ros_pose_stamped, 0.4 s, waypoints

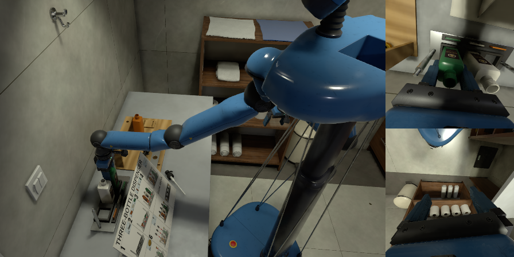R 251 -231 959, 24 -2 -97, 45 89 9, 94. L 509 640 941, 0 0 -100, -72 70 0, 49. Base. Camera -352 888 1979, 56 -49 -67, -64 -77 2
right_pose: {position: {x: 0.2505, y: -0.2308, z: 0.9588}, orientation: {x: 0.235, y: 0.964, z: 0.019, w: 0.119}}
right_gripper: {position: 0.0940}
left_pose: {position: {x: 0.5090, y: 0.6397, z: 0.9410}, orientation: {x: -0.389, y: 0.921, z: 0.000, w: 0.001}}
left_gripper: {position: 0.0491}
base: {forward: 0.0000, left: 0.0000, turn_left: 0.000}

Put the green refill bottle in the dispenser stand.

right_pose: {position: {x: 0.2507, y: -0.2307, z: 0.9588}, orientation: {x: 0.235, y: 0.964, z: 0.019, w: 0.119}}
left_pose: {position: {x: 0.5092, y: 0.6399, z: 0.9407}, orientation: {x: -0.389, y: 0.921, z: 0.000, w: 0.001}}
left_gripper: {position: 0.0601}
